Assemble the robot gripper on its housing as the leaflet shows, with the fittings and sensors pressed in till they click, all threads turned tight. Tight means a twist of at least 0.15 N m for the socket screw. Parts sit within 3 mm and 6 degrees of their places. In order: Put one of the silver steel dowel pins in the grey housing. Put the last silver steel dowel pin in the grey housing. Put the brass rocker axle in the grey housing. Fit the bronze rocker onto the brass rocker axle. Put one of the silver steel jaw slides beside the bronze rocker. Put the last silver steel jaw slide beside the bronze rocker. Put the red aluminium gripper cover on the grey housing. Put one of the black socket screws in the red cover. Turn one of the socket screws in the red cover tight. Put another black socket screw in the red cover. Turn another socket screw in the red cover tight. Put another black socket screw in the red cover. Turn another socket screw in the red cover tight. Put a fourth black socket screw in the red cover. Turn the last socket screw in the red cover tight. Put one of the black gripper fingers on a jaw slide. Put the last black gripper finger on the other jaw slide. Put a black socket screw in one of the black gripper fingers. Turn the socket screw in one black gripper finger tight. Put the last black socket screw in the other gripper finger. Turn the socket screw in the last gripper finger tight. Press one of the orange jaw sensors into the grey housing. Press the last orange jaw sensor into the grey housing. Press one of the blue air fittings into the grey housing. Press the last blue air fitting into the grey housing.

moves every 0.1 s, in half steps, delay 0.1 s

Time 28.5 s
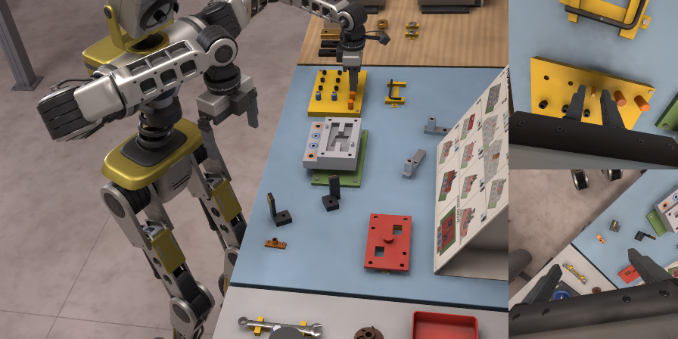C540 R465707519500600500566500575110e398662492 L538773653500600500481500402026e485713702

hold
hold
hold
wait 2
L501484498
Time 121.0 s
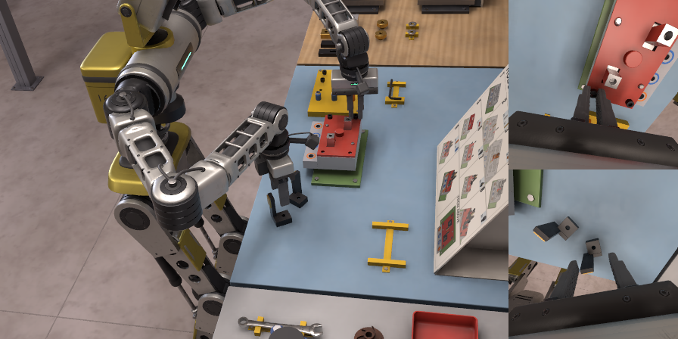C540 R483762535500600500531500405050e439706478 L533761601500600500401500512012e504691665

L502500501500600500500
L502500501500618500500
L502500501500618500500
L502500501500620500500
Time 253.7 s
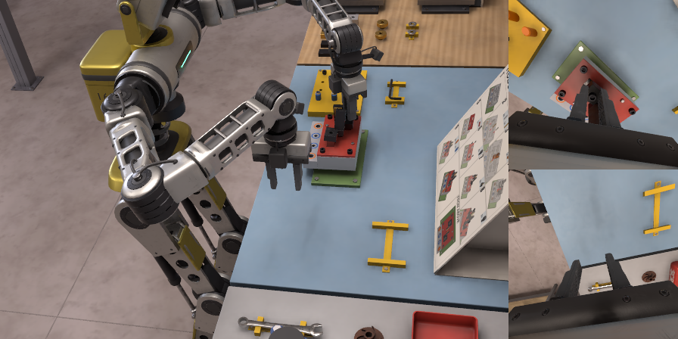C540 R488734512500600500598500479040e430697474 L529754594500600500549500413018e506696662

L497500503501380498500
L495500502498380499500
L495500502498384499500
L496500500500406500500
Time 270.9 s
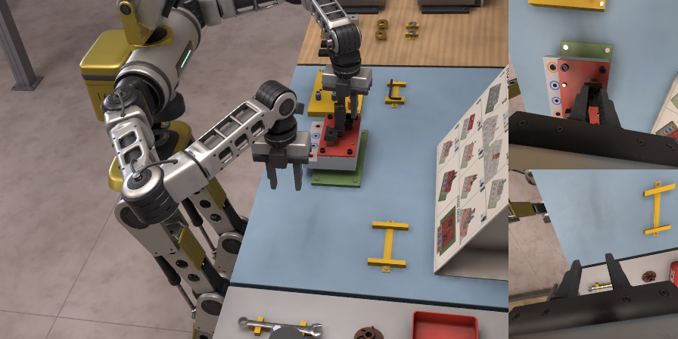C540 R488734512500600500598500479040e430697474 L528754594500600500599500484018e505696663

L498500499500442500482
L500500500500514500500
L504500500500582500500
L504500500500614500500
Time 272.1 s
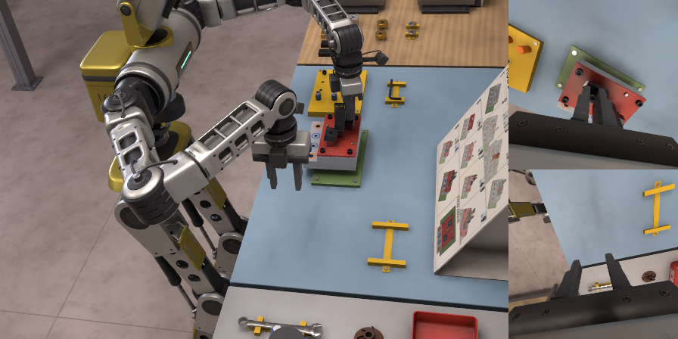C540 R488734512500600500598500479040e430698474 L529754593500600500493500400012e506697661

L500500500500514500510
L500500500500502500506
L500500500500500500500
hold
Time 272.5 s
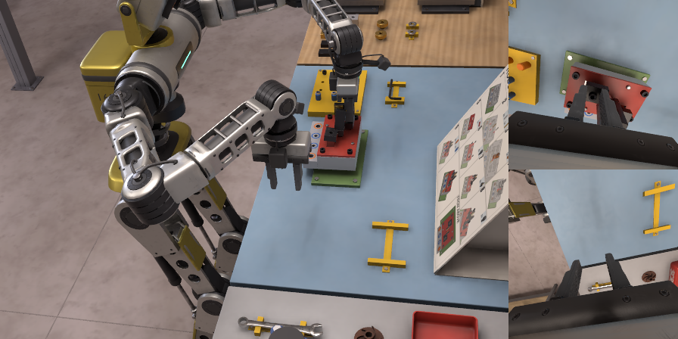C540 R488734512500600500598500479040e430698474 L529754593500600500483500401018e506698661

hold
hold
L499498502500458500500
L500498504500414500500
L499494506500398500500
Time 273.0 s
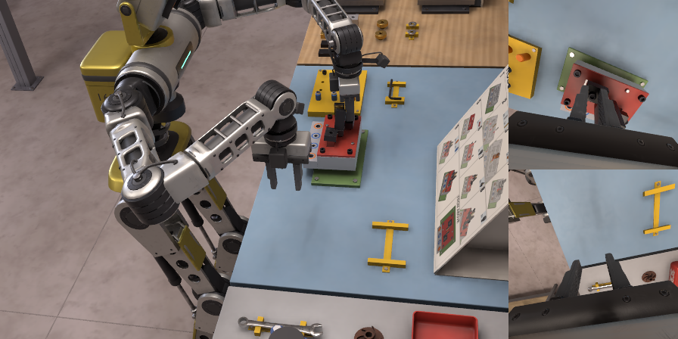C540 R488734512500600500598500479040e430698474 L529754593500600500513500401018e506697661

L498488504501404498500
L499472502501440498500
L500454500500478500500
L501424503e494460504
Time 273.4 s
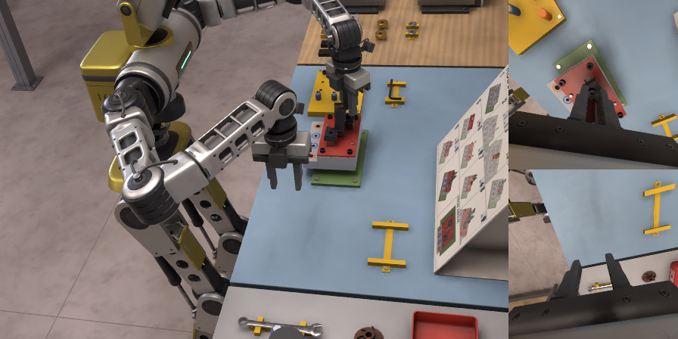C540 R488734512500600500598500479040e430698474 L529748594500600500556500417018e505694662

L498408510500500500510e492452509
L493450551e488474547
L490508594
L488538617
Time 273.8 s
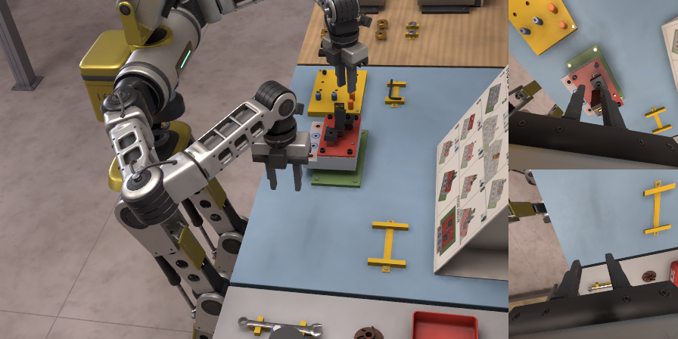C540 R488735512500600500598500479040e430697474 L528738604501600500556500417028e503689672

L486544618
L484544617
L485544615
R500500500 L487544616499502502500
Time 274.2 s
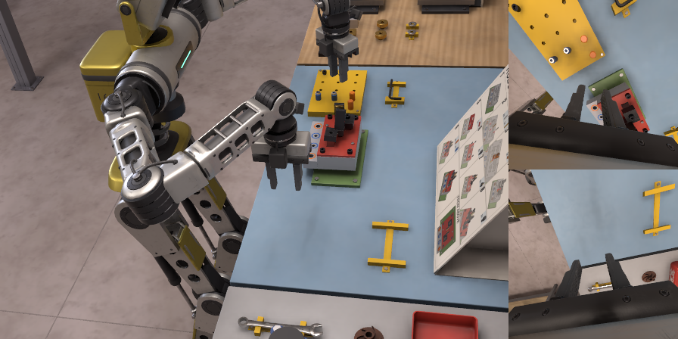C540 R488734512500600500598500479040e430697474 L525747630501600500556500417028e493695695

L487544616
L487544616
L485542615
L485542615
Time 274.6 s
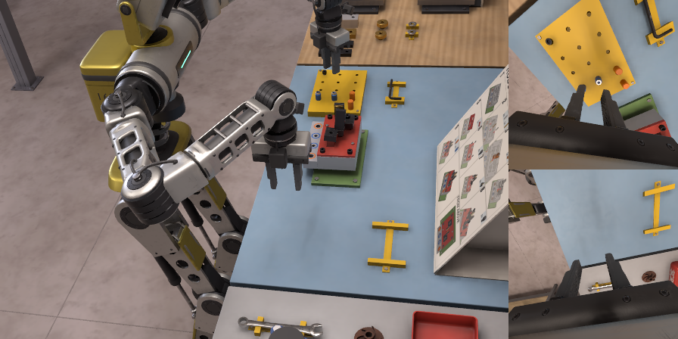C540 R488734512500600500598500479040e430697474 L522757655500600499555499417028e478701712

L485544614
L488548597
L492550573
L496542540
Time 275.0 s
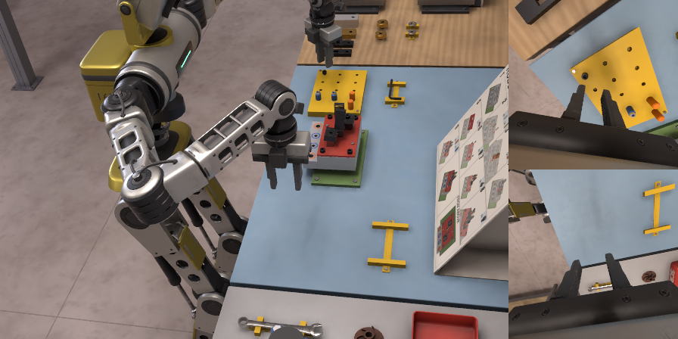C540 R488734512500600500598500479040e430697474 L519767676500600500555499417028e464703721

L498530514
L499516502
hold
hold
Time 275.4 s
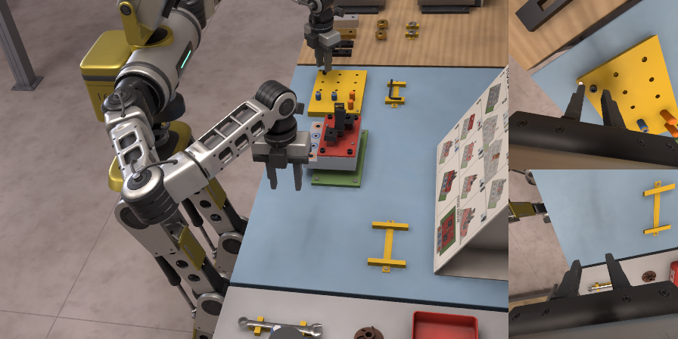C540 R488734512500600500598500479040e430697474 L519771677500600500555500417028e463704721

hold
L497514497
L492528494
L493522495
hold
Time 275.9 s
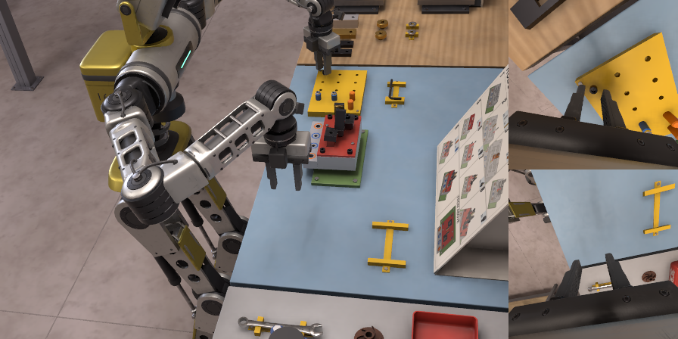C540 R488734512500600500598500479040e430697474 L518775677500600500555500417028e463705721

hold
L500500500500500500472
hold
hold
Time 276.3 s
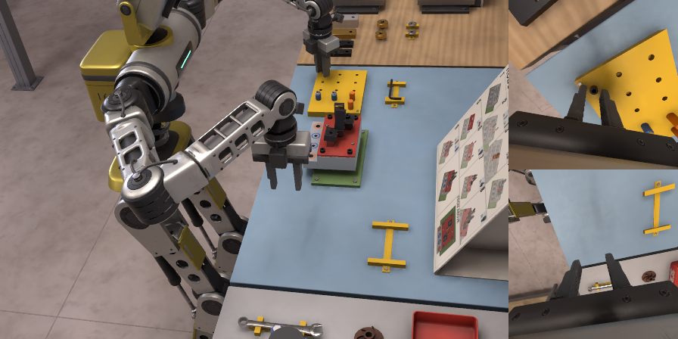C540 R488734512500600500598500479040e430697474 L518775677500600500555500417012e463705721

hold
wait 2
L501480498
L500460491500498500500
L499446462500492500500e518486493
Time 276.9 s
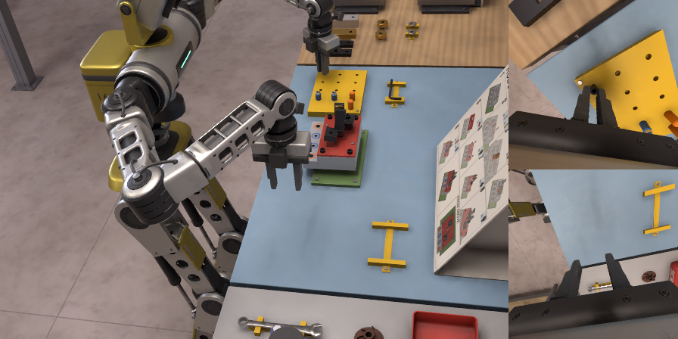C540 R488734512500600500598500479040e430697474 L518771676500600500556500417012e463704721

Re498498499 L499440428500484500500e541482481
L499442402500478500500e559484465
L498448390500476500500e573486453
L497448385500476500500e577480444
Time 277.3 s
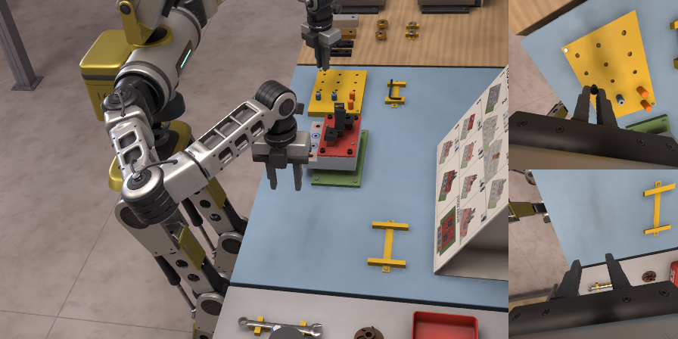C540 R488734512500600500598500479040e430697474 L517759657501600500567500426012e474701714

L498448384500474500500
L498450384500474500500
L497450385500474500500
L496448385498474499500
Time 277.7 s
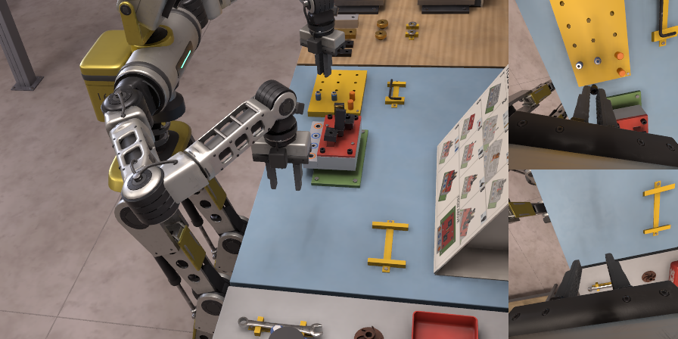C540 R488734512500600500598500479040e430697474 L517747632500600501580500440012e491695698

L496448383498474499500e554464406
L498450384500476500500e546460400
L497450385500476500500e537462396
L497450385498474499500
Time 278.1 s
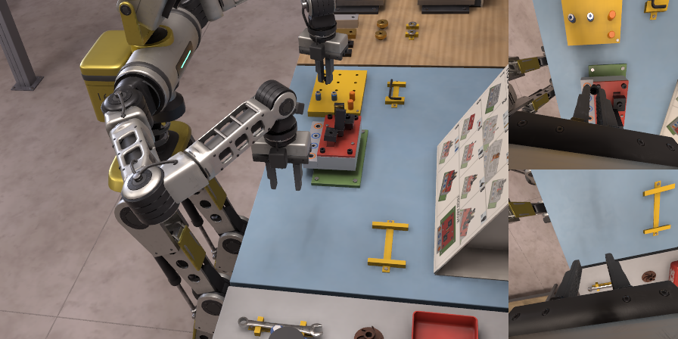C540 R488734512500600500598500479040e430697474 L516736607500600501590501456012e501687676

L497450385498474499500
L497450385498476499500
L498460390498476499500
L499502423499484497500
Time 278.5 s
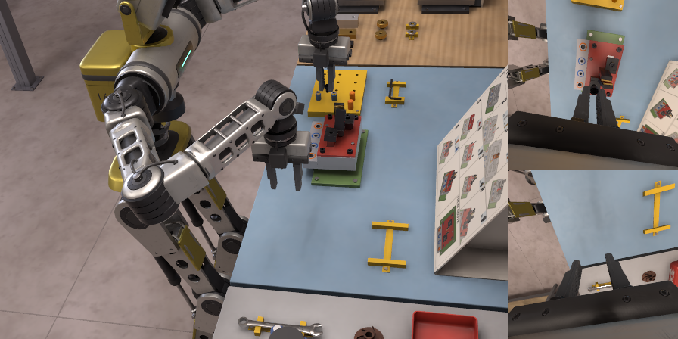C540 R488734512500600500598500479040e430697474 L515726582500600500597501474012e503681652

L500546461499492497500
L503568488
L503570499
L501568503
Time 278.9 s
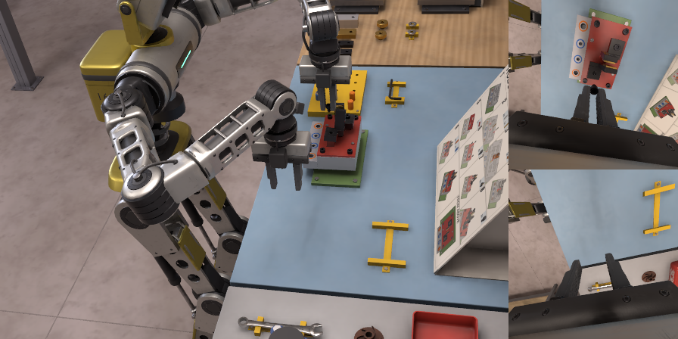C540 R488734512500600500598500479040e430697474 L515738577500600500597500478012e504687648

L499564502
L499550502
L500532500
L500516500
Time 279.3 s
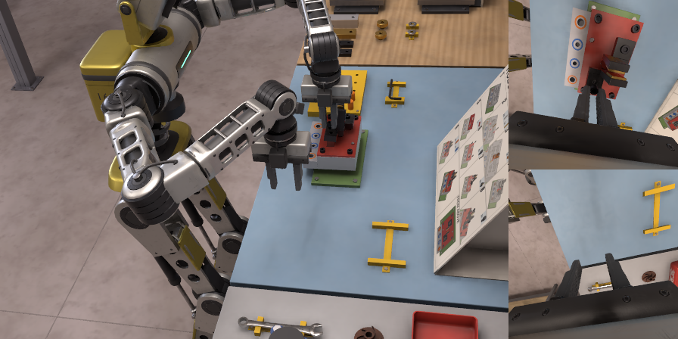C540 R488734512500600500598500479040e430697474 L515749577500600500597500478012e505692648

hold
hold
hold
L500504500
L502508501
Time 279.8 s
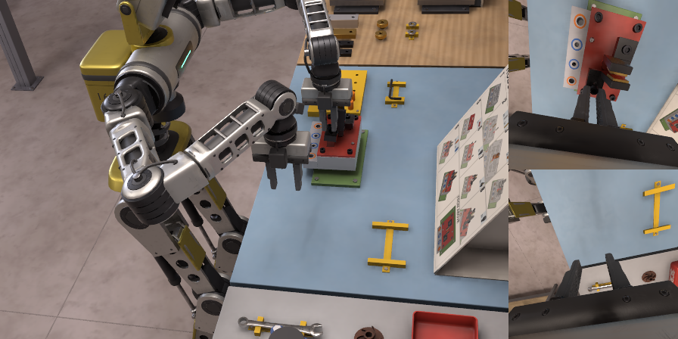C540 R488734512500600500598500479040e430697474 L515750577501600500597499477012e506692648

L502512501
L500512500
hold
hold
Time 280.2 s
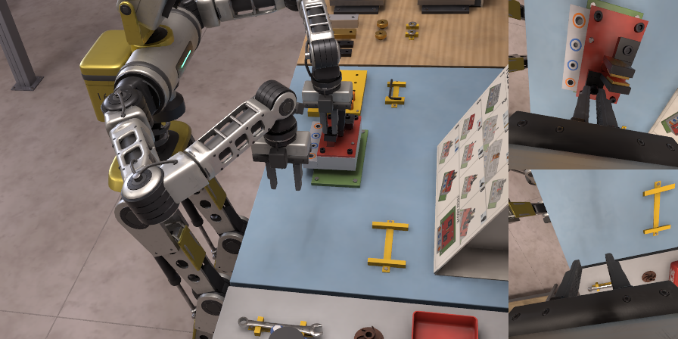C540 R488734512500600500598500479040e430697474 L515752577501600500597499478012e506694648

hold
L501504498
L501508498
hold
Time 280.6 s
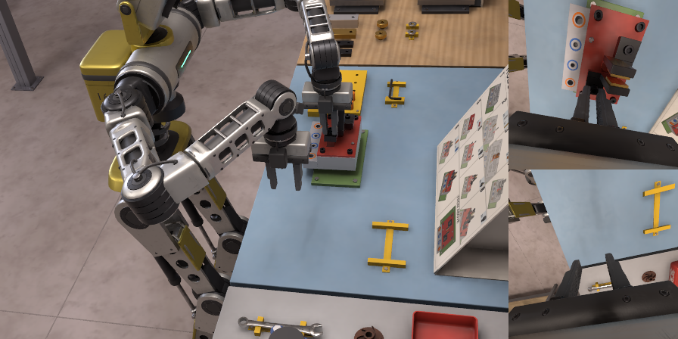C540 R488734512500600500598500479040e430697474 L515753577500600500597500477012e506694648

hold
L498502499500548500500
L496502500500598500500e500498500
L497502503499618502500
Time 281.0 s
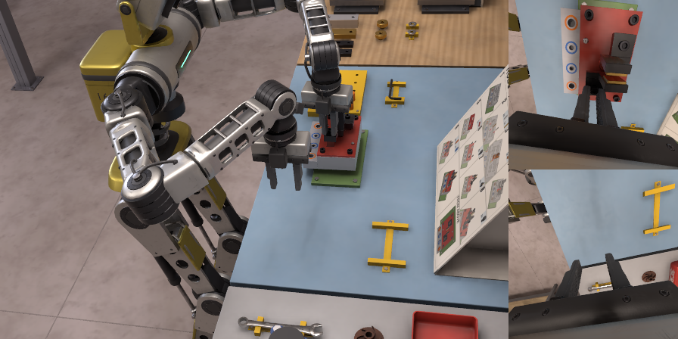C540 R488734512500600500598500479040e430698474 L515753577501600500584499446012e506694648

L497502503501622503500
L498502504502622501500
L498502504500616500500
L498502504500592500500
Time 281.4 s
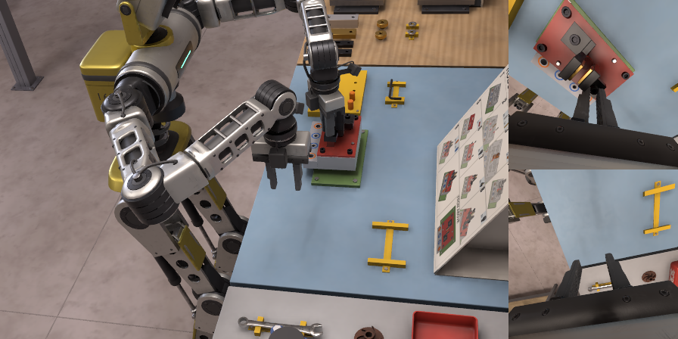C540 R488734512500600500598500479040e430698474 L514753578500600500511500401012e506695649

L499502502500554500510
L501502498500482500506
L502502494500416500500
L502502494500386500500
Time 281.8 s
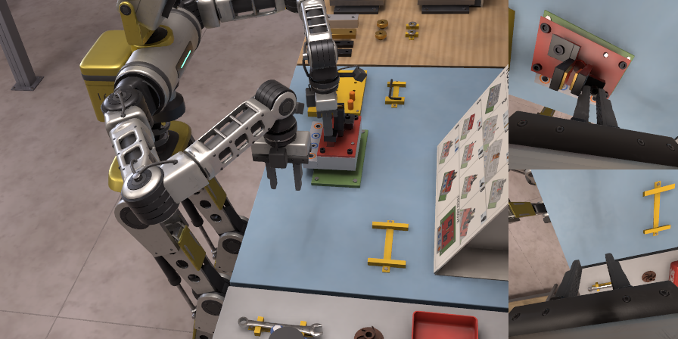C540 R488734512500600500598500479040e430698474 L514753578500600500517500401012e506696649

L502502494500380500500
L504500495500378500500e499490493
L504498495498380499500
L506498496499380497500
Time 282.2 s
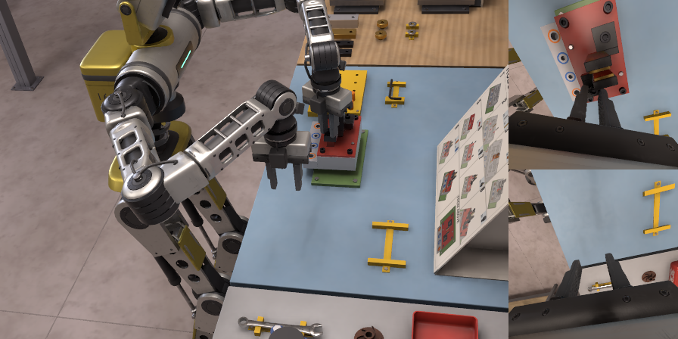C540 R488734512500600500598500479040e430697474 L515753577500600500588500452018e506694648

L505500498500384500500
L504500500500406500500
L502500501500442500482
L499500502500514500500
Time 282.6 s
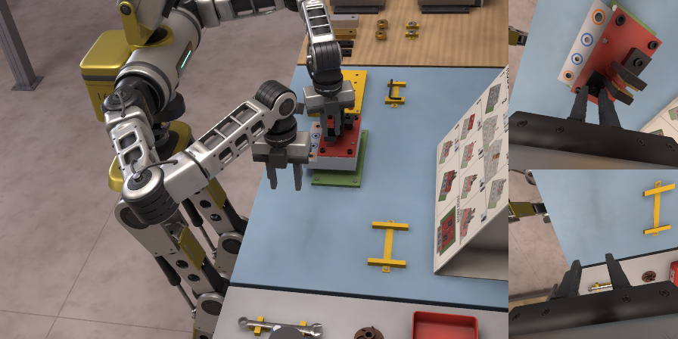C540 R488734512500600500598500479040e430697474 L516753577500600500599500517012e506693648

L496500500500582500500
L495500502500614500500
L495500502500620500500e500500504
L497500503500620500500
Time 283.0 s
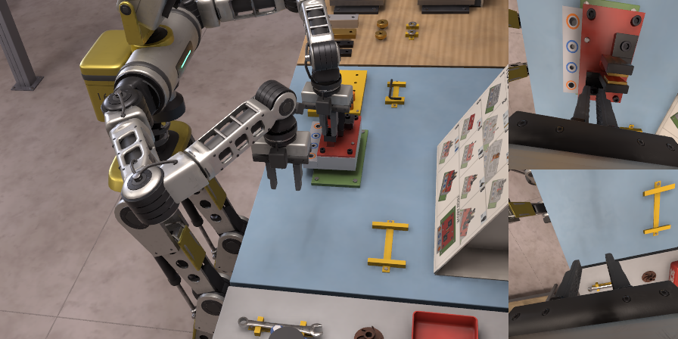C540 R488734512500600500598500479040e430697474 L515753577500600500585500447012e506694648

L497500503502620501500
L498500504502620501500
L500500504500616500500
L500500504499594502500
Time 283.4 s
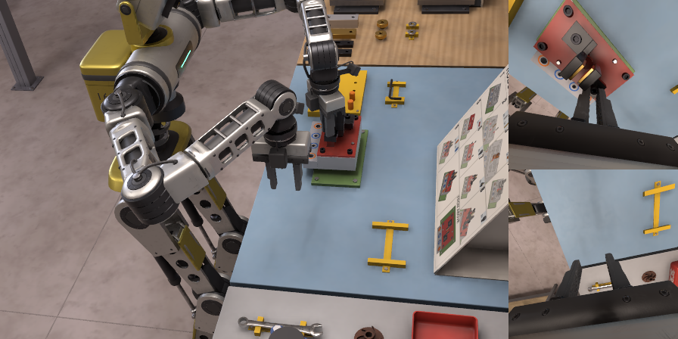C540 R488734512500600500598500479040e430697474 L514753578500600500513500401012e506696649

L501500503500558500510
L501500498500486500506
L500500496500418500500
L501500494500386500500
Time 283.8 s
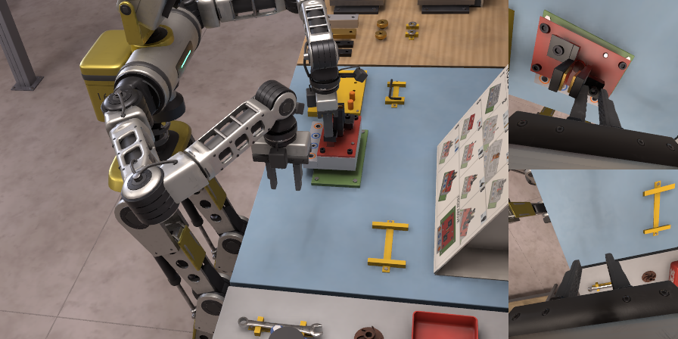C540 R488734512500600500598500479040e430697474 L514753578500600500517500402018e506696649

L502500494501380498500e498488495
L504502495501380498500
L504500495500380500500
L505500498498380499500
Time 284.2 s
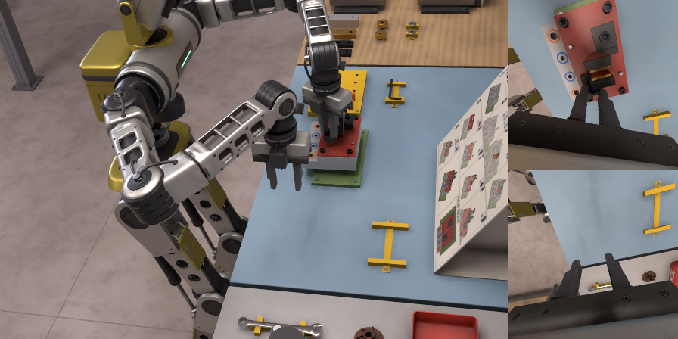C540 R488734512500600500598500479040e430698474 L515753577500600500588500452018e506694648

L504500500498384499500
L504500502500406500500
L502500501500442500482
L498500499500514500500
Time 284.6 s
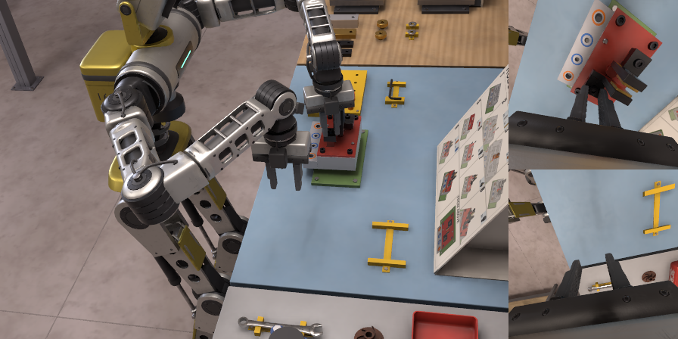C540 R488734512500600500598500479040e430698474 L516753577500600500599500517012e506693648

L496500500500582500500
L496500500500614500500
L495500502500620500500e500500504
L497500503500620500500
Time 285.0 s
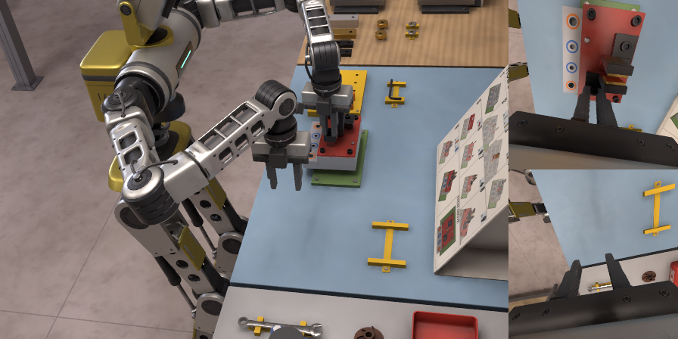C540 R488734512500600500598500479040e430698474 L515753577500600500585500447012e506694648

L497500503502620501500
L498500504502620501500
L498500504500616500500
L500500504500594500500
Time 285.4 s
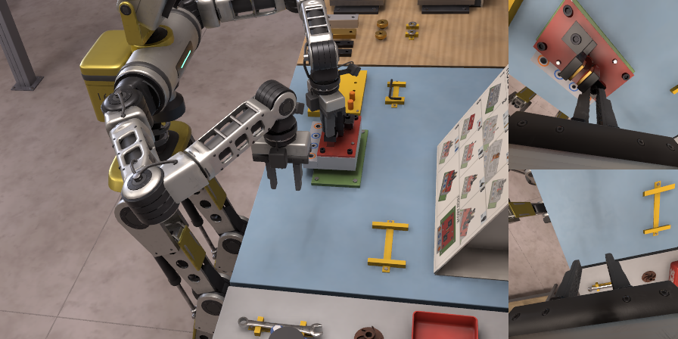C540 R488734512500600500598500479040e430698474 L514753578500600500514500401012e506696650

L501500503500558500510
L501500498500486500506
L500500496500418500500
L500500496500386500500
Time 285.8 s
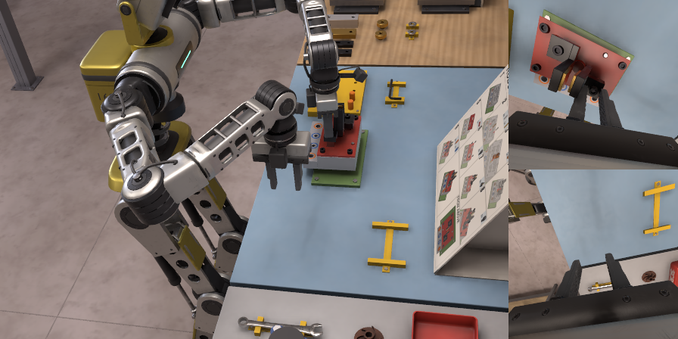C540 R488734512500600500598500479040e430698474 L514753578500600500518499402018e506696649

L502500496500380500500
L504500495500380500500e499490493
L504500495500380500500
L505500498501380498500
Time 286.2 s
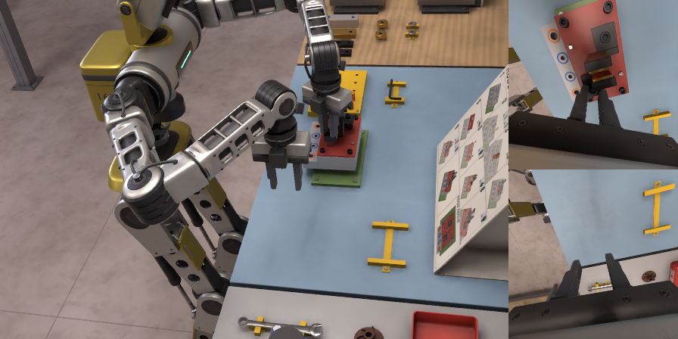C540 R488734512500600500598500479040e430697474 L515753577500600500588500452018e506694648

L504500500501384498500
L504500500498406499500
L503500499498442499482
L500500500500514500500
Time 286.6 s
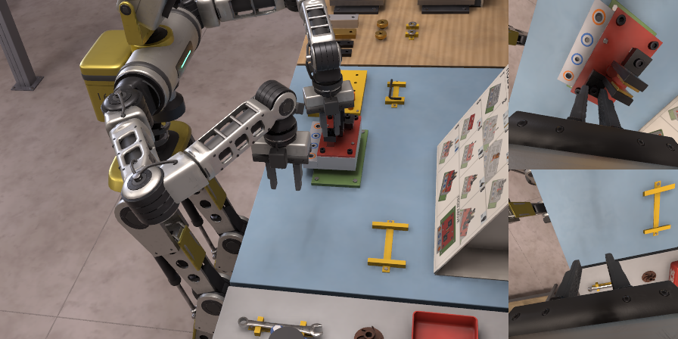C540 R488734512500600500598500479040e430697474 L516753577500600500599500517012e506694648

L496500500502582501500
L496500500502614501500e500502500
L495500502500620500500
L495500502499620502500
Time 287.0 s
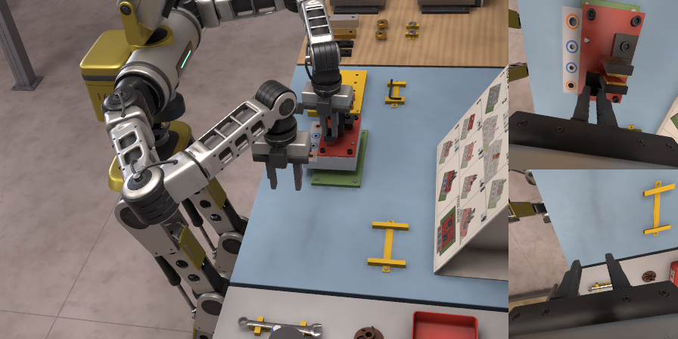C540 R488734512500600500598500479040e430697474 L515753577500600500585500448012e506694648

L497500503501620503500
L498500506502620501500
L498500506500616500500
L498500504500594500500
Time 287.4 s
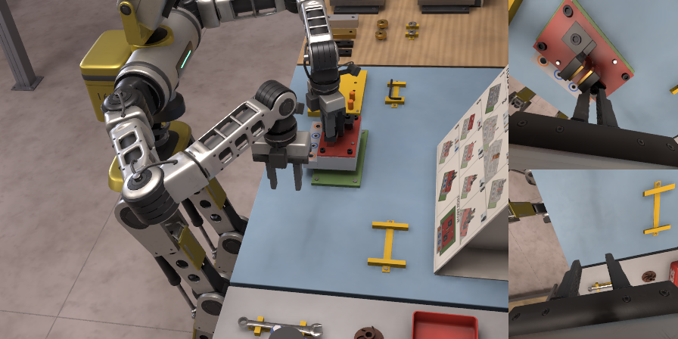C540 R488734512500600500598500479040e430697474 L514753578500600500514500401012e506696650

L499500502502560501510
L501500498502486501505
L502500496500418500500e499488493
L502500496500386500500
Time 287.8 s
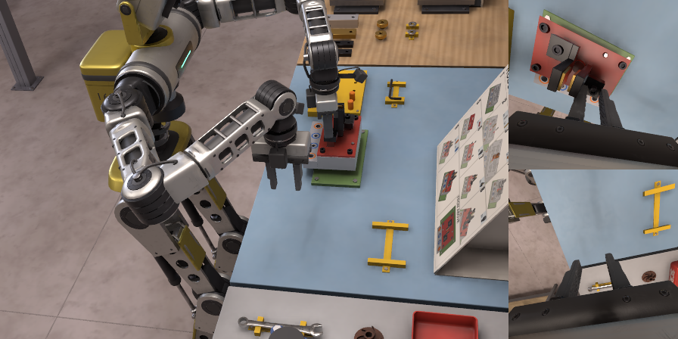C540 R488734512500600500598500479040e430698474 L514753578500600500517500402017e506696649

L502500496500380500500
L502500494499380497500
L504500495499380497500
L505500498500380500500
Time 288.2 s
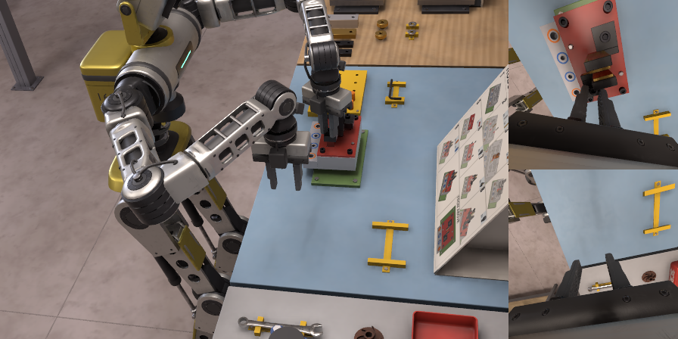C540 R488734512500600500598500479040e430698474 L515753577501600500588500452017e506694648

L507500499500384500500
L504500500500406500500
L502500501498434499500
L502500501500464500500
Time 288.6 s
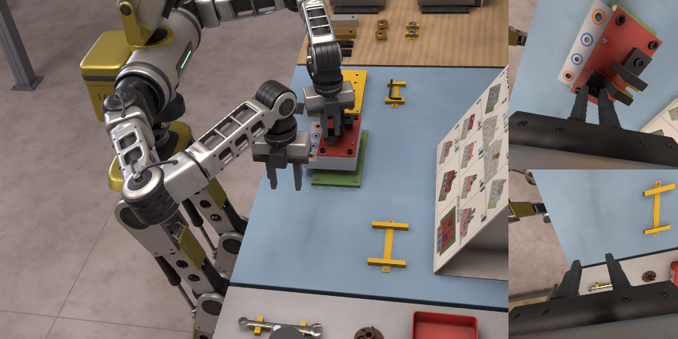C540 R488734512500600500598500479040e430698474 L516753577500600500598500519017e506693648

hold
hold
hold
hold
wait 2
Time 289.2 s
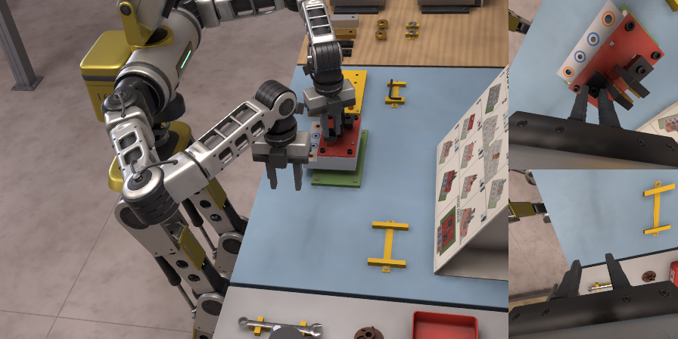C540 R488734512500600500598500479040e430698474 L516753577500600500597500524017e506693648

L499500502
hold
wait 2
L496500498500548500483
L494500499500598500500
